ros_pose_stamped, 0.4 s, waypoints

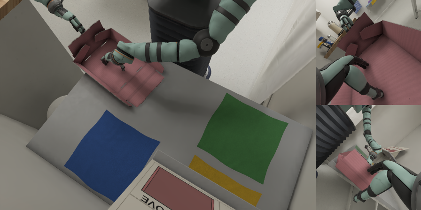R 354 -376 881, 9 44 -89, 18 87 45, 71, tips 13 -1 105, 18 82 106, 3 83 105. L 400 -164 814, 1 -2 -100, -7 100 -2, 76, tips 14 3 104, 18 -86 105, 4 -85 105. Base. Camera 718 282 1598, -30 -21 -93, -51 86 -3
right_pose: {position: {x: 0.3538, y: -0.3761, z: 0.8807}, orientation: {x: 0.098, y: 0.968, z: 0.231, w: 0.024}}
right_gripper: {position: 0.0709}
right_thumb: {thumb_x: 0.0128, thumb_y: -0.0009, thumb_z: 0.1054}
right_index: {index_x: 0.0177, index_y: 0.0821, index_z: 0.1058}
right_middle: {middle_x: 0.0029, middle_y: 0.0832, middle_z: 0.1050}
left_pose: {position: {x: 0.4003, y: -0.1640, z: 0.8139}, orientation: {x: -0.037, y: 0.999, z: -0.008, w: 0.003}}
left_gripper: {position: 0.0756}
left_thumb: {thumb_x: 0.0141, thumb_y: 0.0025, thumb_z: 0.1037}
left_index: {index_x: 0.0176, index_y: -0.0858, index_z: 0.1050}
left_middle: {middle_x: 0.0036, middle_y: -0.0855, middle_z: 0.1052}
base: {forward: 0.0000, left: 0.0000, turn_left: 0.000}

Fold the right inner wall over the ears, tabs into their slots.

right_pose: {position: {x: 0.3599, y: -0.3537, z: 0.8829}, orientation: {x: 0.079, y: 0.974, z: 0.211, w: 0.016}}
right_gripper: {position: 0.0425}
right_thumb: {thumb_x: 0.0133, thumb_y: 0.0212, thumb_z: 0.1051}
right_index: {index_x: 0.0177, index_y: 0.0664, index_z: 0.1064}
right_middle: {middle_x: 0.0036, middle_y: 0.0742, middle_z: 0.1052}
left_pose: {position: {x: 0.4002, y: -0.1623, z: 0.8060}, orientation: {x: -0.037, y: 0.999, z: 0.002, w: 0.001}}
left_gripper: {position: 0.0745}
left_thumb: {thumb_x: 0.0132, thumb_y: 0.0015, thumb_z: 0.1038}
left_middle: {middle_x: 0.0043, middle_y: -0.0853, middle_z: 0.1062}
base: {forward: 0.0001, left: 0.0001, turn_left: 0.000}
